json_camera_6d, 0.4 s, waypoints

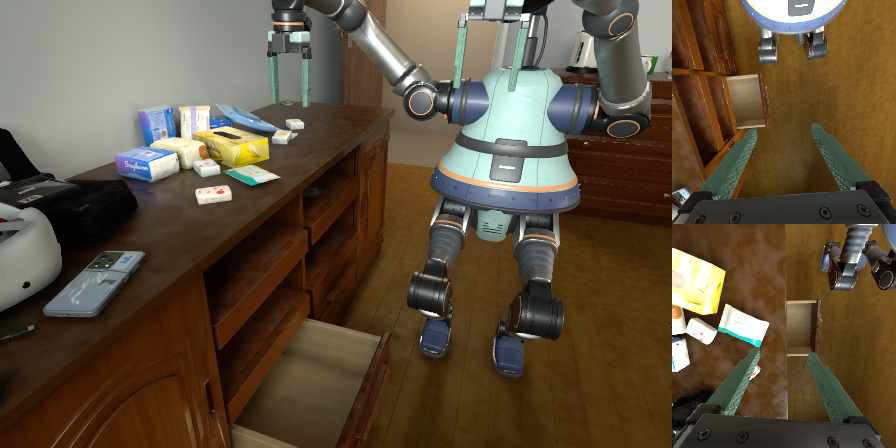R -101 -276 937, -2 90 44, 89 21 -41, 70. L 260 -248 740, 0 90 44, 93 16 -32, 80. Camera 1093, 0 -90 -44
{"right": {"position": [-0.101, -0.276, 0.937], "rotation": [0.459, -0.382, 0.802, 0.888, 0.214, -0.407], "gripper": 0.070}, "left": {"position": [0.260, -0.248, 0.740], "rotation": [0.358, -0.412, 0.838, 0.934, 0.161, -0.319], "gripper": 0.080}}

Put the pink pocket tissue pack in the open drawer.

{"right": {"position": [-0.193, -0.191, 0.920], "rotation": [0.789, -0.203, 0.580, 0.610, 0.366, -0.703], "gripper": 0.070}, "left": {"position": [0.260, -0.248, 0.740], "rotation": [0.358, -0.413, 0.838, 0.934, 0.161, -0.319], "gripper": 0.080}}
